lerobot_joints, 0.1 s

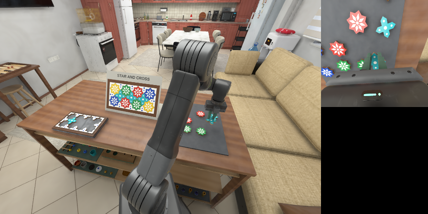R joints 47 43 75 0 62 -25, 388 -453 79, 1 -1 -100, -38 -93 0, 18. Torso joints 342. Base. Camera -86 -20 633, 75 -16 -64, -21 -98 0
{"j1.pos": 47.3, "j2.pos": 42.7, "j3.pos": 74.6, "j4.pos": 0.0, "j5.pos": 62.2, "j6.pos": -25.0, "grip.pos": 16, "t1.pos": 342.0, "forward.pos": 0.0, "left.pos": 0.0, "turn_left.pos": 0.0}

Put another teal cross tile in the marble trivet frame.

{"j1.pos": 43.1, "j2.pos": 38.8, "j3.pos": 79.7, "j4.pos": 0.1, "j5.pos": 61.2, "j6.pos": -20.9, "grip.pos": 8, "t1.pos": 342.0, "forward.pos": 0.0, "left.pos": -0.1, "turn_left.pos": 0.0}
